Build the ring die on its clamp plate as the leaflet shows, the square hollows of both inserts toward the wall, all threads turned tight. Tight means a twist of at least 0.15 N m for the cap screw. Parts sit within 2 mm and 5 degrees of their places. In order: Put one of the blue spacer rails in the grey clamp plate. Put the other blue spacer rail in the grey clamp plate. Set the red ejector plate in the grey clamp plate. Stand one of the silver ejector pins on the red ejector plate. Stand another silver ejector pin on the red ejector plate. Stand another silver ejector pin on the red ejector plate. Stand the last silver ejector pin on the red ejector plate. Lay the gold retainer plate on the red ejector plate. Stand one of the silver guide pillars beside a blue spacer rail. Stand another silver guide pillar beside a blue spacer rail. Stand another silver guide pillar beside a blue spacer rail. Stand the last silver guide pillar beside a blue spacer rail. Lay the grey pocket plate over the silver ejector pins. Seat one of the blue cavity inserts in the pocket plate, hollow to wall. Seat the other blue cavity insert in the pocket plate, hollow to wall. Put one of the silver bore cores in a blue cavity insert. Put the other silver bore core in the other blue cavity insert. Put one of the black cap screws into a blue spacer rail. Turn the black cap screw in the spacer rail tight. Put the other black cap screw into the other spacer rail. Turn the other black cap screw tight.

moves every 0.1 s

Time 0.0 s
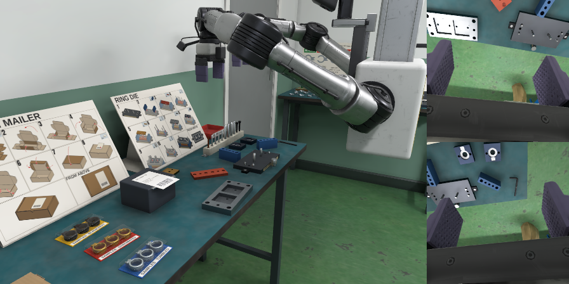C517 R533527632500600500548500588094e613496643 L500529528500600500549500587094e527498452

hold
B500498495
B500491481
B500483463
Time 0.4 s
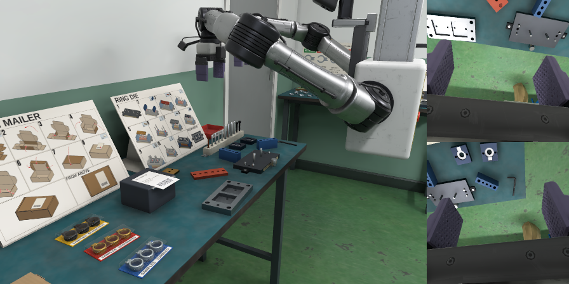C517 R537527637500600500551500586094e615496645 L501529534500600500552500586094e526498456

B500475447
B501471437
B502469433
B503472438
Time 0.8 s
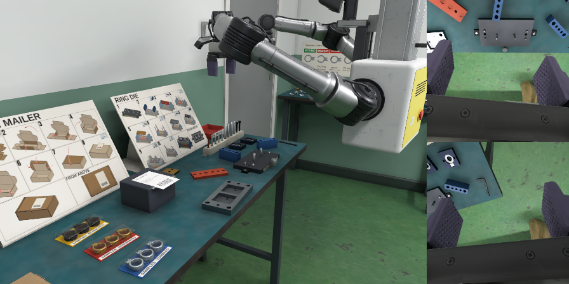C517 R566527665500600500566500575094e642496658 L512529571500600500566500575094e522498486

B504477448
B504484463
B502492481
hold
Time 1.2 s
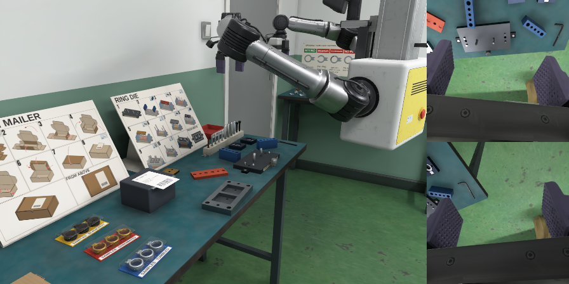C517 R581527678500600500572500569094e660496664 L519529589500600500573500569094e521498508

hold
hold
hold
hold
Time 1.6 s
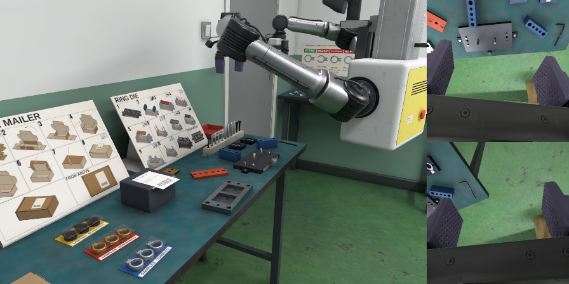C517 R580527677500600500572500569094e660496664 L518529588500600500573500569094e521498507

hold
hold
hold
R500499500
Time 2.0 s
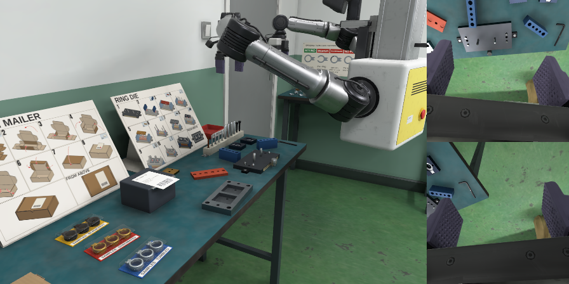C517 R581527677500600500572500569094e660496664 L518529588500600500573500569094e521498507

R500498500
R500496500e500495500 Le499497499
R500494500e501492500
R500491500e500491500 L500501500e498494499
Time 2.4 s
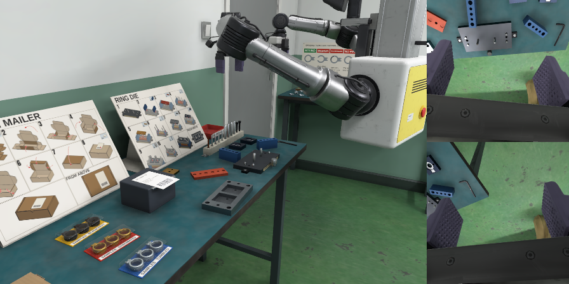C517 R581525677500600500572500569094e660494664 L519529588500600500573500569094e521497507

R500490500e500491500 Le498495499
R500488500e500489500 Le497493499
R500487500e500486500 Le497492499
R500485500e500485500 Le497491499
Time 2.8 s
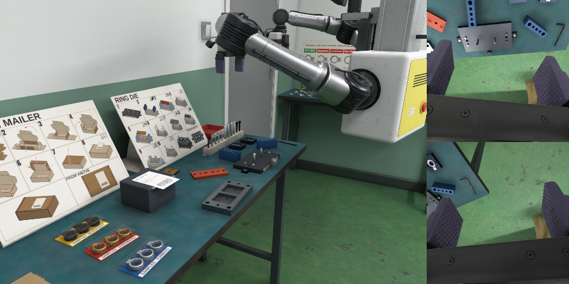C517 R581520677500600500572500569094e660490664 L519529588500600500573500569094e520494507

R500484500e500483500 Le496490499
R500482500e500482501 Le496489499
R500481500e500481501 Le496488499
R500480500e500480500 Le496488499
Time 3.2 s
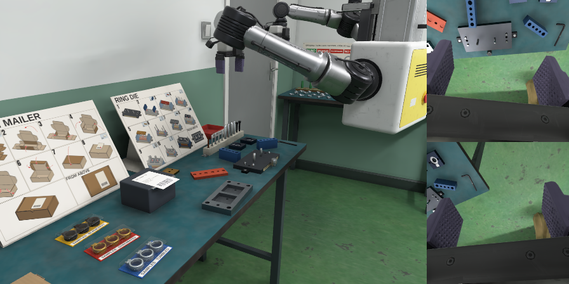C517 R581512677500600500572500569094e660482664 L519530588500600500573500569094e518490506

R500479500e500478500 Le497487499
R500478500e500478500 Le496487499
R500477500e500478500 Le496487500
R500477500e500478500 Le497487500
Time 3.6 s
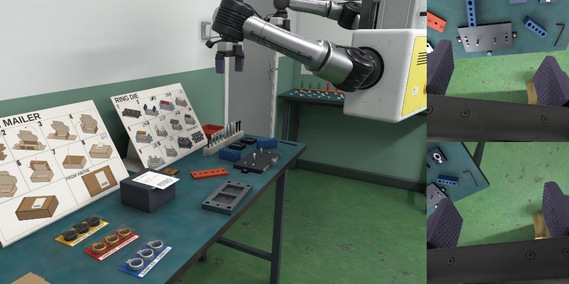C517 R581503677500600500572500569094e660473664 L518529588500600500573500569094e517484506

R500476500e499477499 Le497487500
R500476500e499477499 Le497487500
R500476500e499478499 Le497487501
R500477500e500479500 Le497487501
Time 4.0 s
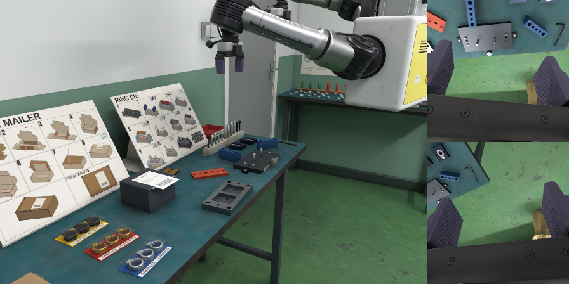C517 R581493677500600500572500569094e660464664 L519530588500600500573500569094e515479506

R500477500e500478500 Le497487501
R500477500e500477500 Le497487501
R500478500e500477500 Le497487501
R500478500e500478500 Le497486502
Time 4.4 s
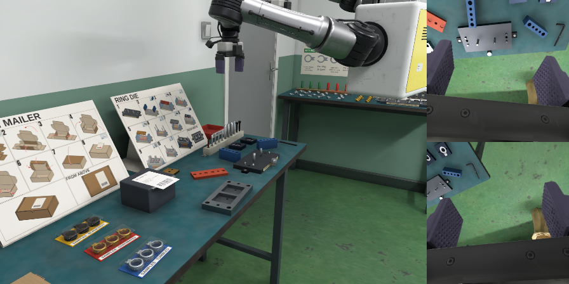C517 R581484677500600500572500569094e660454664 L518529588500600500573500569094e514474507

R500479500e500479500 Le498486502
R500480500e500480500 Le498487502
R500482500e500480501 Le498488502
R500483500e501480501 Le497488502
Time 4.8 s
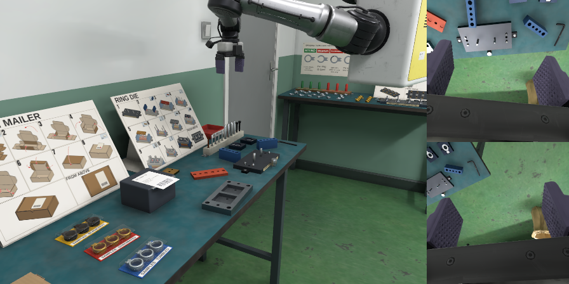C517 R581475677500600500572500569094e660446664 L519529588500600500573500569094e513468508

R500485501e501481501 Le498488502
R500486500e500484501 Le498490502
R500488500e500488500 L500499500e499492502
R500490500e500490500 Le499494501
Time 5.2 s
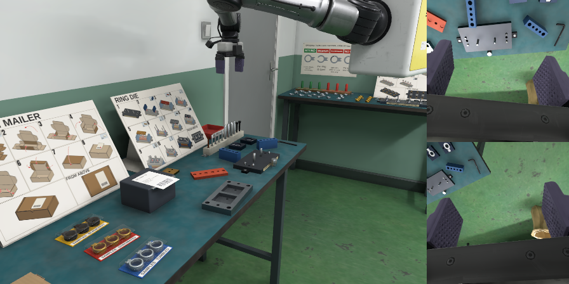C517 R581470677500600500572500569094e660439664 L518530588500600500573500569094e513464509

R500491500e500492500 Le499495501
R500492500e500493500
R500495500e500495500
hold
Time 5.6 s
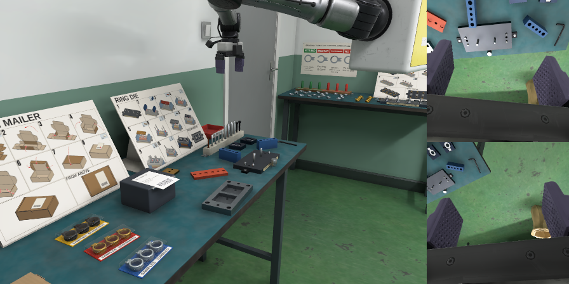C517 R581467677500600500572500569094e660436664 L518529588500600500573500569094e512462509

hold
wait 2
L501501500
L502504500
L504508500500501499500e498510500
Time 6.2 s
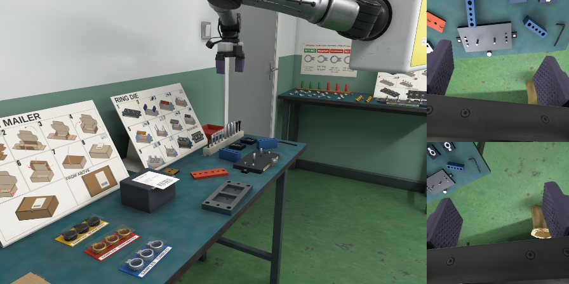C517 R581467677500600500572500569094e660436664 L519530588500600500573500569094e512462509

L505511500500502499500e497516500
L506514500500502499500e497518500
L507517500500502498500e497520500
L509520499500502498500e497525499
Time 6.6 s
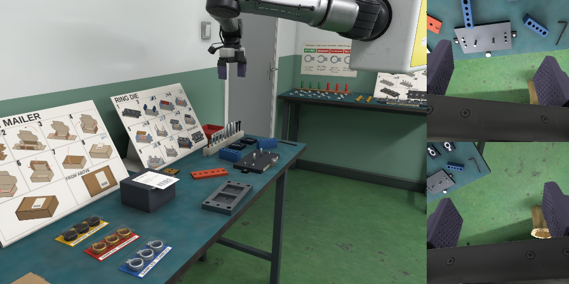C517 R581467677500600500572500569094e660436664 L521536588502600500574498567094e511470509

L509522498501502498500e497529497
Re501498500 L510523497501502498500e498532495
Re500498500 L509525496501501498500e499533494
L509527494501501498500e500534491
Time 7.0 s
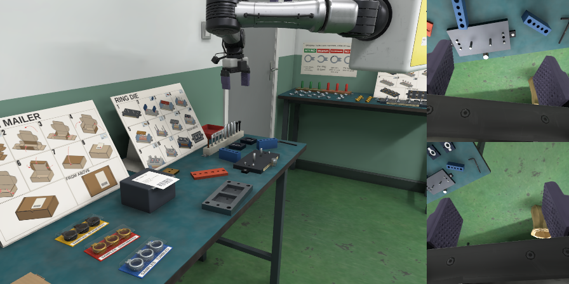C517 R581467677500600500572500569094e660436664 L525546587505600501576496565094e510482507

L509526493e502536491
L508526491501499499500e503536487
L507526490501498499500e505535486
L506527487501498499500e507536484
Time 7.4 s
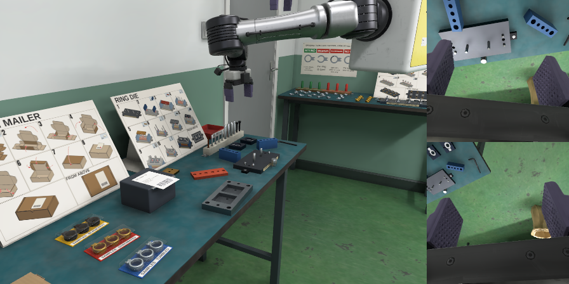C517 R581467677500600500572500569094e660436664 L528555584506600502576494565094e511497503

L505525486501498500500e508532483
L503524484500497500500e509531481
L502523483500496501500e510529481
L501521482500496501500e511526480
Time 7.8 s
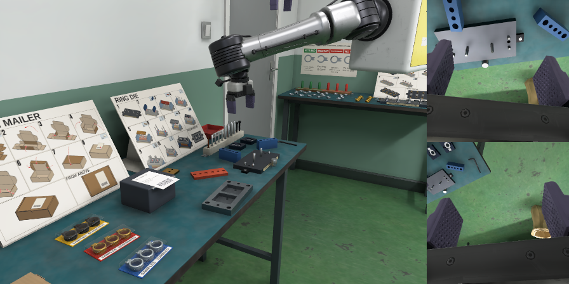C517 R581467677500600500572500569094e660436664 L530567577506600503573493568094e515510495

L500520481499495502500e511522480
L499518481499495502500e511519480
L499516481499496502500e511518481
L498514482499496502500e511516482
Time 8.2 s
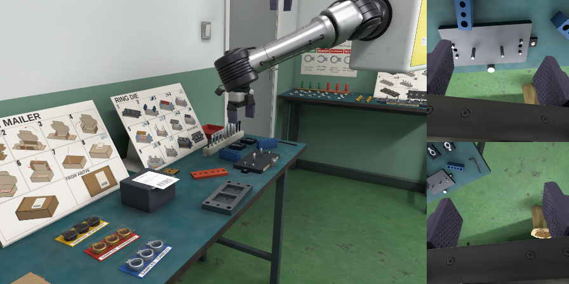C517 R581467677500600500572500569094e660436664 L530574569504600502568496573094e520519487

L497512483499496502500e510512484
L498510485499497502500e508508486
L498509487499498502500e507508489
L499507490499498502500e506507491
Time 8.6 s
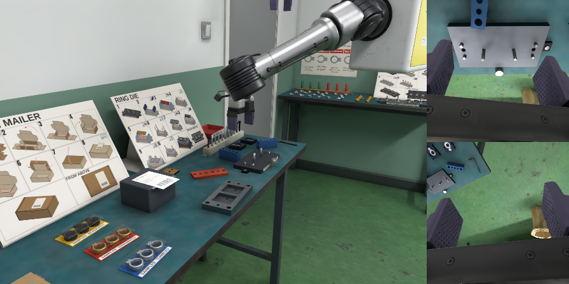C517 R581467677500600500572500569094e660436664 L529578563501600501565498576094e523523481

L499504492499498501500e504504494
L499502496e502501497
L499501498e501501499
hold
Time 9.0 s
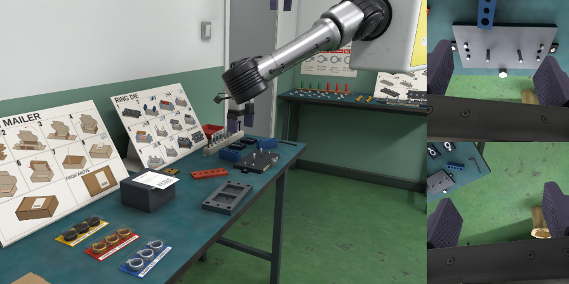C517 R581467677500600500572500569094e660436664 L528580561500600500563500577094e524524479

hold
hold
L497497500500500500460
L494497501500500500460
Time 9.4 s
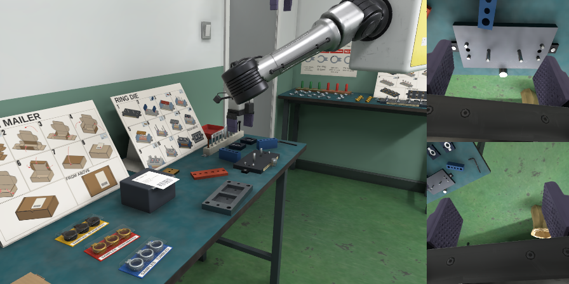C517 R581467677500600500572500569094e660436664 L528579560500600500563500577094e524524479

L487510502500500500460
L482526503
L482536503500500500460
L484536503500500500460
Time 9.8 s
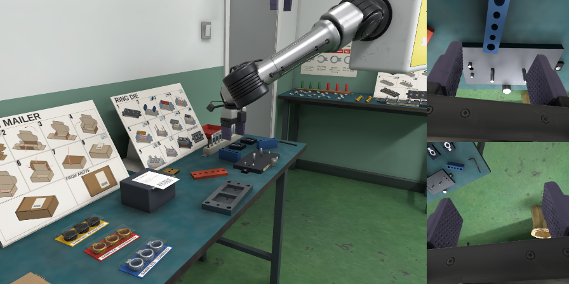C517 R581467677500600500572500569094e660436664 L521590562501600500563500577070e525527481

L489528501500500501463
L495518500
L499508500
hold
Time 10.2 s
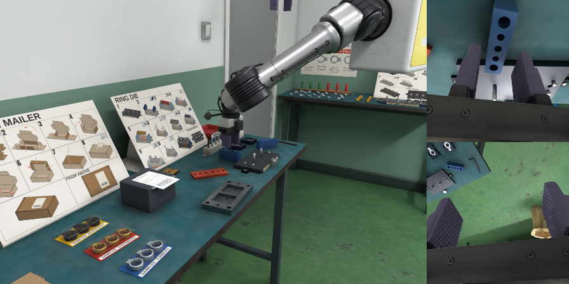C517 R581467677500600500572500569094e660436664 L519597562500600500563500577037e526530483

L500500500500500500500
L500500500
L500501500
L499504500
L499510500
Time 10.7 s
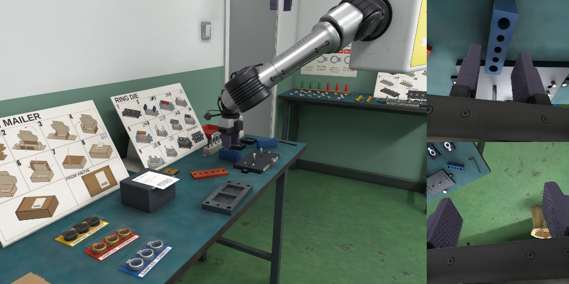C517 R581467677500600500572500569094e660436664 L519597562500600500563500577037e527530483

L500519500
L501524501
L500522500
L500515500
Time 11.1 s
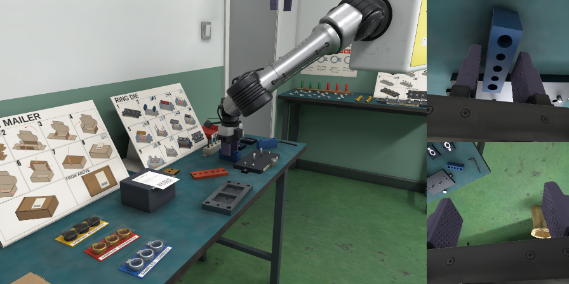C517 R581467677500600500572500569094e660436664 L519606562500600500563500577037e528534485

L500507500
hold
hold
L500500500500500500463
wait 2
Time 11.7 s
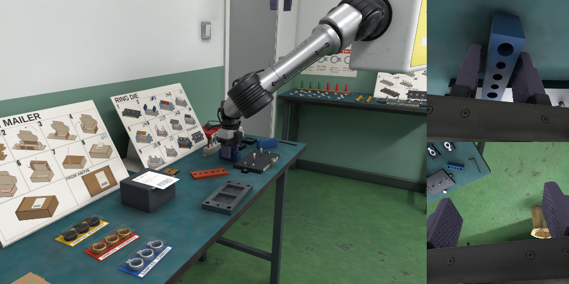C517 R581467677500600500572500569094e660436664 L519608562500600500563500577037e529535485

hold
hold
L500500500
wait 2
L500494500
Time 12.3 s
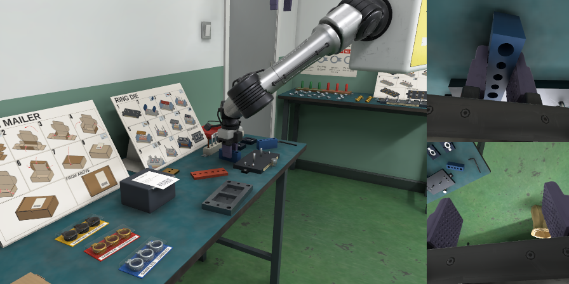C517 R581467677500600500572500569094e660436664 L519608562500600500563500577024e529535485

L501486499
L505476491500498500500
L512470481500496500500
L522475467500494500500
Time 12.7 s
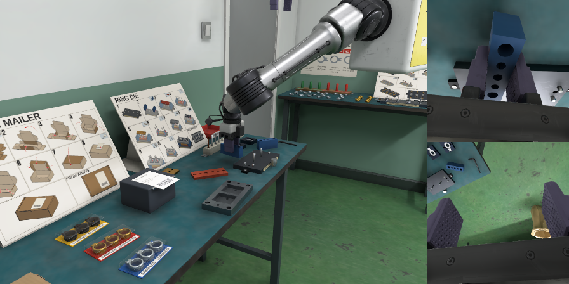C517 R581467677500600500572500569094e660436664 L520601560500600500562500578024e528531480

L528486459500492500500e502477462
L529495458500492500500
L526499462500493499500
L519504474500495499500
